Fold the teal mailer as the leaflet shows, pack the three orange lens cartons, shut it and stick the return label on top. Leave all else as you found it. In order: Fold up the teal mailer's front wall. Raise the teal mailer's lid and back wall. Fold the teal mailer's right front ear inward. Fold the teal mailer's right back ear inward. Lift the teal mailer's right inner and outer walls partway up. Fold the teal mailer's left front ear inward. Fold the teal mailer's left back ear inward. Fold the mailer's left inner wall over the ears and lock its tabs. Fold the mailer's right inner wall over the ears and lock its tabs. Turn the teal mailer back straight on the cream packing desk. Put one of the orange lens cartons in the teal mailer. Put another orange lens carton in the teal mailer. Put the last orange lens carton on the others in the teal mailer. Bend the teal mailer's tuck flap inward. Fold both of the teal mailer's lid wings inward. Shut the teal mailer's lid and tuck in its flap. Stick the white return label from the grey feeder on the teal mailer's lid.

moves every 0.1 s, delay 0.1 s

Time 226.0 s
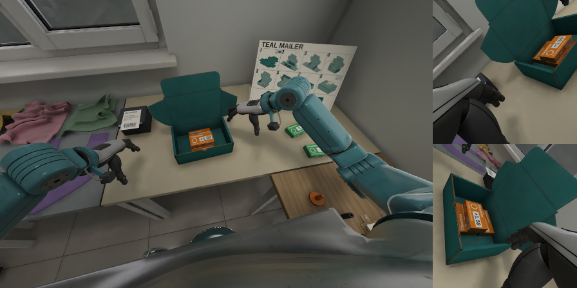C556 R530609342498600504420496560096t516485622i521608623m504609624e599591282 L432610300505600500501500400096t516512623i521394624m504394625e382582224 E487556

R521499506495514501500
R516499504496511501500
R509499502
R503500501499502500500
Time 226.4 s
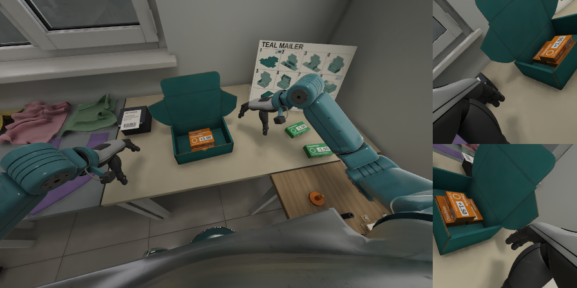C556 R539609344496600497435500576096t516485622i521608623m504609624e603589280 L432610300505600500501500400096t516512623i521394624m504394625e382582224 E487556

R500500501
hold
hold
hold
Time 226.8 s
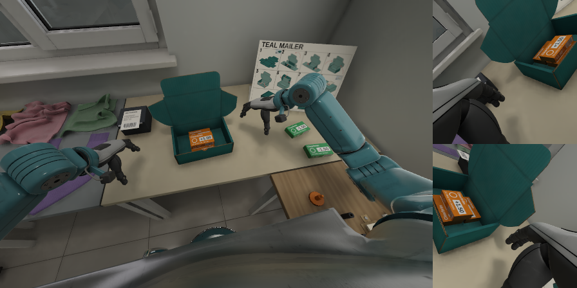C556 R540609344496600497435500576096t516485622i521608623m504609624e602589280 L432610300505600500501500400096t516512623i521394624m504394625e382582224 E487556

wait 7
R500497500 L500497500
R500490499e501489499 L500490500e503494498
R500481499501500500500e503477498 L500481500e505486497
R501474499e504470498 L500475499501500500500e505481497
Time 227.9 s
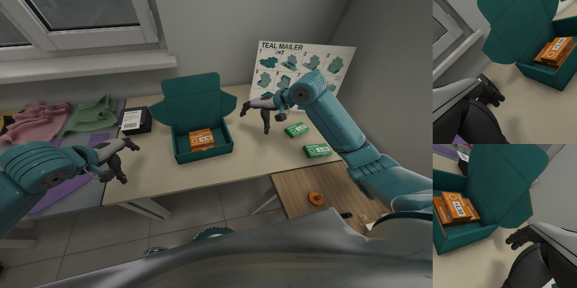C556 R539608346496600497435500576096t516485622i521608623m504609624e603588281 L432609301505600500501500400096t516512623i521394624m504394625e383583225 E487556

R501473500e503471500 L501473499e505481499
R500475501e501473500 L500475500e504481500
R499478500e501475499 L499478501e504481499
R500480499e501476498 L500480500e504482499
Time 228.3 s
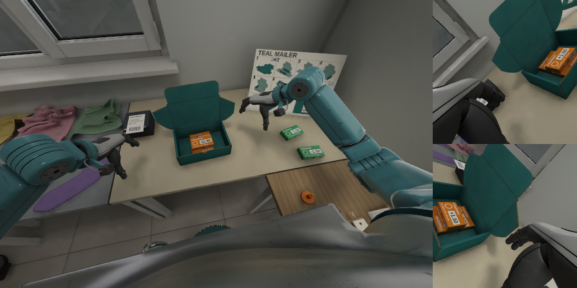C556 R539607349496600497435500576096t516485622i521608623m504609624e603588284 L431607304505600500501500400096t516512623i521394624m504394625e384585227 E487556

R500480500e501476498 L500480500e504482499
R500481501e500477498 L500481500e504482498
R500482500e500477498 L500482500e504482498
R500486500e500478497 L500486500499500500500e505484497
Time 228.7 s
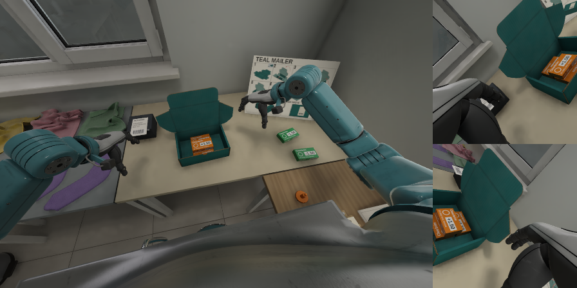C556 R538607352496600497435500576096t516485622i521608623m504609624e602585286 L430608307505600500501500400096t516512623i521394624m504394625e385585229 E487556

R500493500499500500500e501485498 L500493500e505490497
hold
hold
hold
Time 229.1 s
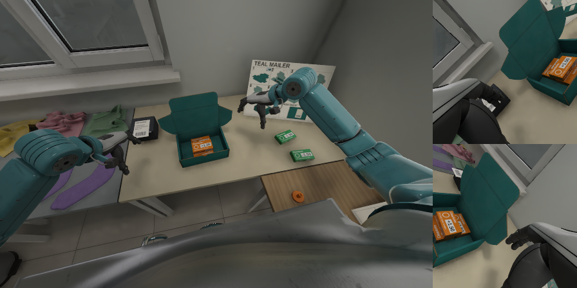C556 R538610353496600496435500576096t516485622i521608623m504609624e602585287 L430610308505600499501499400096t516512623i521394624m504394625e386586229 E487556

hold
R500499500
hold
hold
hold
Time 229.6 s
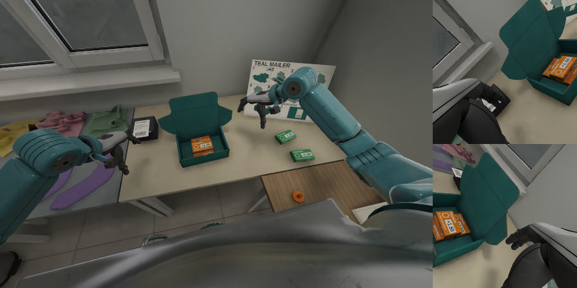C556 R538609353496600496435500576096t516485622i521608623m504609624e602585287 L430610308505600500501499400096t516512623i521394624m504394625e386586229 E487556

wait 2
R498500509502503500500t500503501i500498501 L501503503501499496500t500490501i500508501m500504500
R495501520503507501500t500506502m501499500 L503506506502499491500i500509501m500510500
R492501532504512501500t500502501i500499501m501499501 L504510510503498487500t499491501i500507501m500511500
R491501540505515501500t500503501i500499501 L505512513504498484500i500504500m500505500
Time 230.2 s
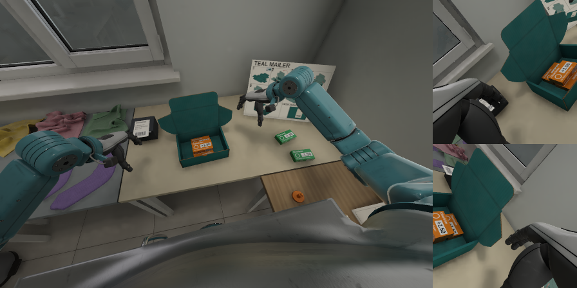C556 R536610358495600499441498580096t516488623i521607623m504608624e600585288 L431612310513599501502501400087t516503624i521403625m504401625e386587228 E487556

R490502544506517500500t500509502i500493502m500497501 L505513514505497481500t500496501i500502500m500499500
R489502545507517500500t499500500i500498501m500499500 L505513513505497481500t500499500i500502500m500501500
R484502543507517501500i500501500m500499501 L506514513505497481500
R479502539507516501500t500495499 L506514514504497481500
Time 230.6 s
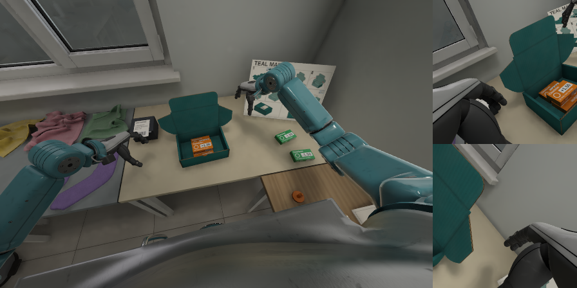C556 R531610379495599509464490593096t515490624i521605625m504607625e585586297 L435618317541591509508506401080t515500624i521406625m504405625e390592222 E487556

R467501522505511500500 L506515514504497481500
R456500504503505500500t500499500 L506515513505497481500
R450500492502502500500 L506514513505497482500
R449500488 L506515513505497482500
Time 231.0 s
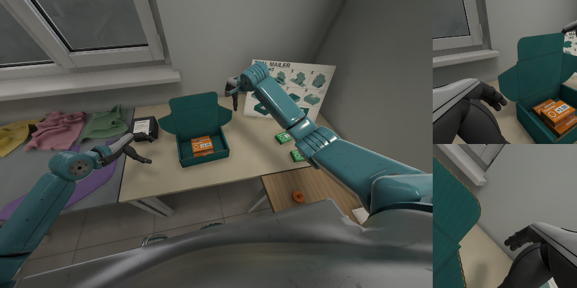C556 R514611383496599514474485595096t515488623i521604625m504606626e570587301 L439623323564575516514509401080t515501624i521406626m504405625e394596220 E487556

R449500486 L507515514504497481500
R450500486 L507515514504497481500
R451500487501500500500 L507515514505497482500
R455501489502500500500 L509516513505497482500
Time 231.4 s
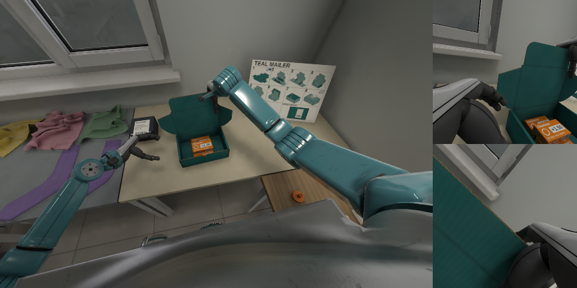C556 R493611378496599515474485595096t515488623i521604625m504606626e555587301 L442629329581554523521511403080t515501624i521406626m504405625e401602222 E487556

R467502496507500502500 L516518515504497482500
R480503502512500504500 L525519516503498484500
R489504504512500504500 L534517515502499490500
R494503503509500503500 L538515512501499497500
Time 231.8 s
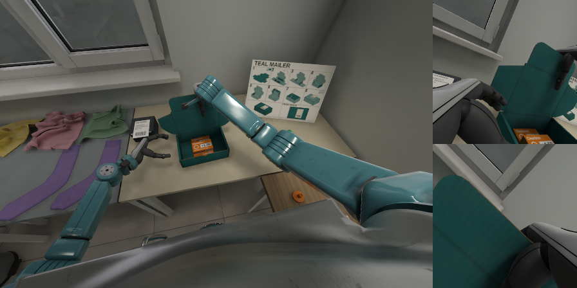C556 R483612378492596528475471593096t515488623i521604625m504606626e549589298 L452635335590534528526510404080t515501624i521406626m504405625e417609229 E487556

R497501502505500501500 L529515508
L517516505
L507514502
R500501500501500500500 L502511500500500500500
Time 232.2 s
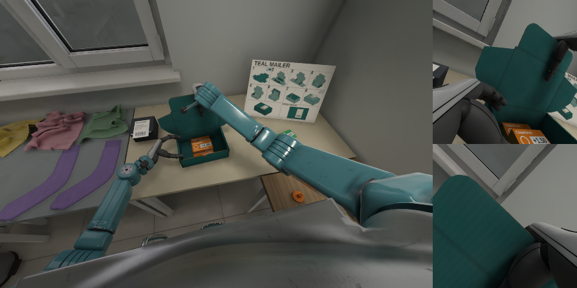C556 R482612378492594532476467591096t515488623i521604625m504606626e550590297 L461641338590534528526510404080t515501624i521406626m504405625e424611232 E487556

R500499498505500501500e507503498 L500507500
R501498497508500502500 L500503500
R501497496512500503500
R501497495515500504500
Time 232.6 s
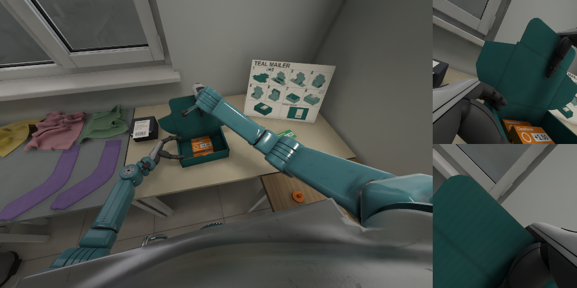C556 R482611378489590541477457587096t515487623i521604625m504606626e553593296 L461643338590534528526511404080t516501624i521406626m505405625e425611233 E487556

R502498493518500505500 Lt498500500
R503500492519500505500 Lm499501500
R503503492520500505500t501502501
R503506492520500505500t501504502
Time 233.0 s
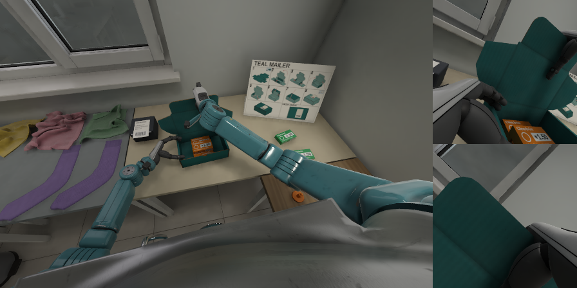C556 R483608375483576563480435573096t515484622i521604625m504606626e557600288 L461643338590534528526511404080t516500624i521406626m505405625e425611233 E487556

R503513492520500505500 Lt498501500m498501500
R503520493520501505500t501506502e501515476
R503528495517501504500t501504502e499511482 Lt497501500
R501528497514500503500t501500500
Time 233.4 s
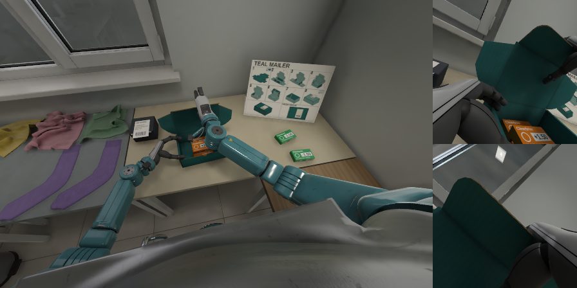C556 R484613372479557580486418555096t515489623i521604625m504606626e558606279 L461643338590534528526511404081t516501625i521406626m504405625e425611233 E487556

R500524500512500503500t500499500
R499518503511500503500t500499500 Lm499501500
hold
R500500501500500500500t500499500
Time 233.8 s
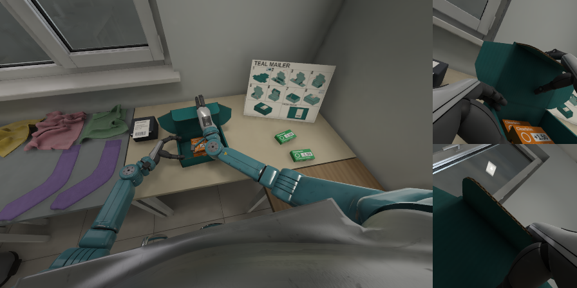C556 R483619372477545586488411544096t515488623i521604625m504606626e556605279 L461643338590534528526511404080t515501625i521406626m504406625e425611233 E487556

R502489501492501498500
R505479501487501496500e507503495
R512476502484500495500e516498505
R520480503483499495500e524493514
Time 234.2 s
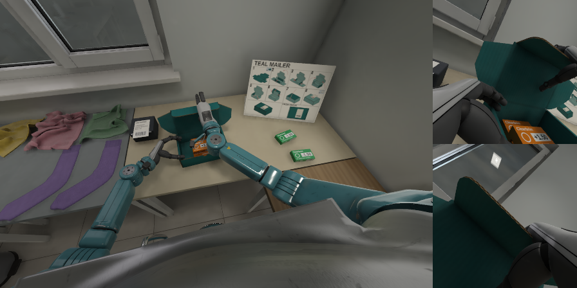C556 R485614372479557579486418555096t515488623i521604625m504606626e557606277 L461643338590534528526511404080t515501625i521406626m504406625e425611233 E487556

R533488506486499496500e532491514
R543494509491499498500e539490510 L498501499
R551497513495500499500 L494492499
R554498514 L487483498500499500500t498499500
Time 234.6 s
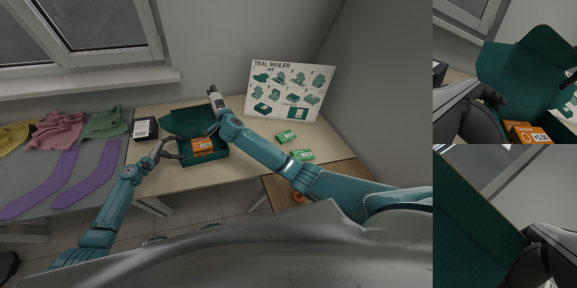C556 R503610375482571568481430569096t515488623i521604625m504606626e575602282 L460642338590534528526511404080t514501625i521406626m503406625e424611232 E487556

R553501514498499501500 L471479497501498500500t500499500
R550502513497498503500 L458480496502497500500t501500500m501499500
R538506511493497508500 L451482500502495501500t502500500
R523509509490495512500 L452484507502495502500
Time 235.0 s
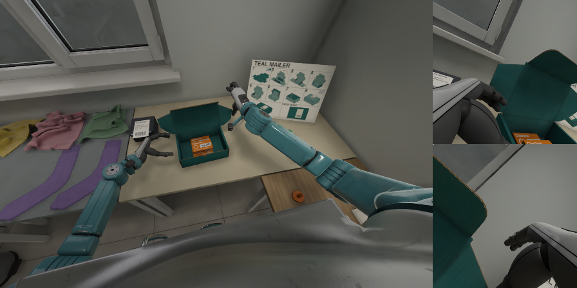C556 R523611380476574563483433572096t515488623i521604625m504606626e591597282 L444633337588534533531513406080t514501625i521406626m504406625e415609228 E487556

R512511507488494514500 L462487524501495505500
R507511505488494514500 L475491541500494508500
R505512504488494514500 L489494549499494508500
R503512504488494514500 L500495547498495505500
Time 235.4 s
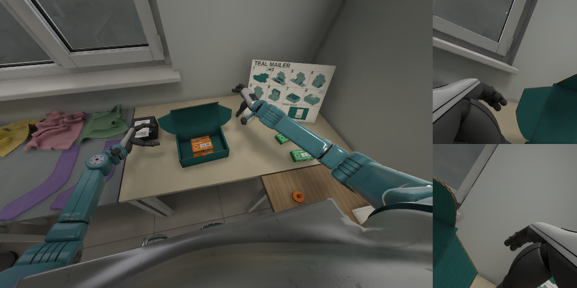C556 R526616382456577547489443582096t515488623i521604625m504606626e597591285 L433629351582541540537516408080t515501625i521406626m504406625e412604240 E487556

R502511504488494514500 L517496536499498499500
R502512504488494514500 L532498524500500493500
R502512503488494515500 L535500514501502491500
R501512503488494515500 L527500509501502493500
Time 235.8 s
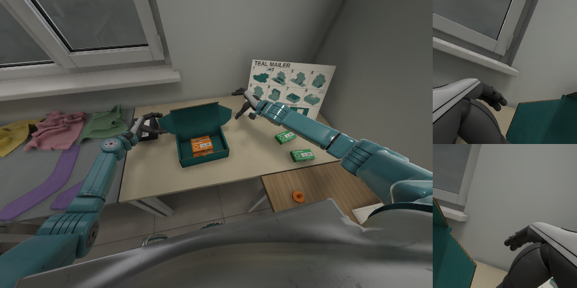C556 R525620383437572529492456590096t515488623i521604625m504606626e600582291 L443628363584536540538513408080t515501625i521406626m504405625e420602252 E487556

R501512504488494514500 L514500505501501496500
R502512504488494514500 L505500502500500498500
R501513503488494514500e483479523
R498513502488494514500
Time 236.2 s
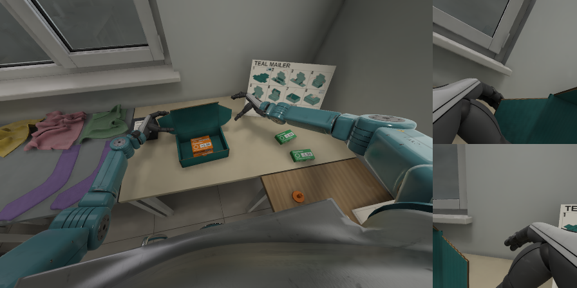C556 R526625384421560512492470595096t515488623i521604625m504606626e597570302 L447628364586532539538512408080t515501625i521406626m504405625e423602254 E487556

R493513500488494514500
R488511500489494514500
R476508496490494514500
R466503494492496513500
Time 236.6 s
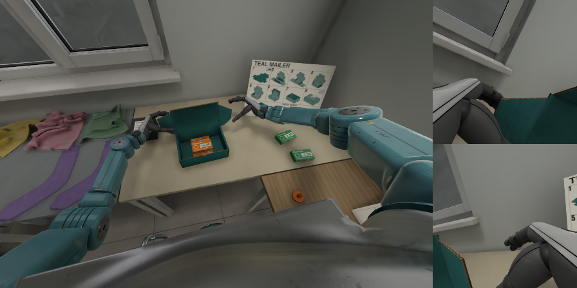C556 R522628384411546498488482598096t515488623i521604625m504606626e587571306 L447628364586532539538512408080t515501625i521406626m504405625e423602254 E487556

R465501493494497510500
R472500494496498507500
R484500497498499504500
hold
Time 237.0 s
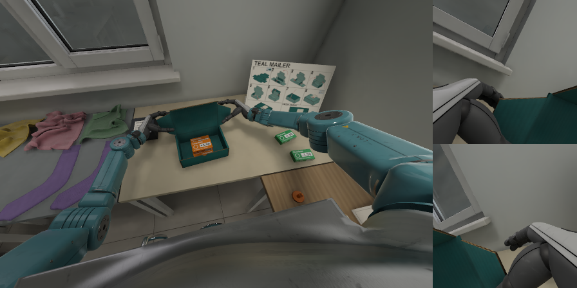C556 R508628381406533491486488598096t515488623i521604625m504606626e576576307 L447628364586532539538512408080t515501625i521406626m504405625e423602254 E487556

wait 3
Rt499500500
hold
R499501500
hold
Rt501500500
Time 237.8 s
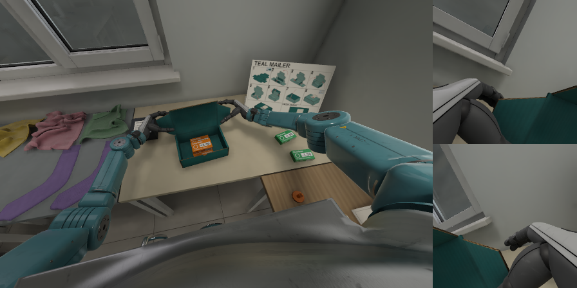C556 R508628381406533491486488598096t515488623i521604625m504606626e575577307 L447628364586532539538512408080t515501625i521406626m504405625e423602254 E487556

hold
hold
R498499500500503501500t500505502i500494501m500494500 L506497502501497498500
R496497500499506503500t499510502i500490501m500489500 L513494504501494495500e507506495
R493496499498510504500t499506501i500493500m500495500 L516494506501492493500e511506496
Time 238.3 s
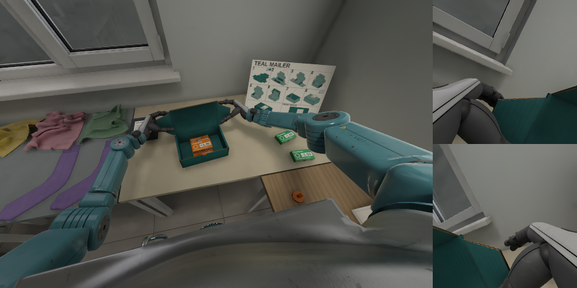C556 R507628381405532493489488599096t515490624i521600626m504603626e577577306 L448627365586530542540512409080t515501625i521406626m504405625e425603253 E487556

R490494499497513505500t500501500i500503499m500503500 L513496507500491492500
R487494498497514506500t500510502i500497500m500498500 L510498507499492493500
R488494499497514506500t501518503i499490501m500493500 L505499506499494495500
R489496499498511504500t500517502i499488501 L502500503500495498500
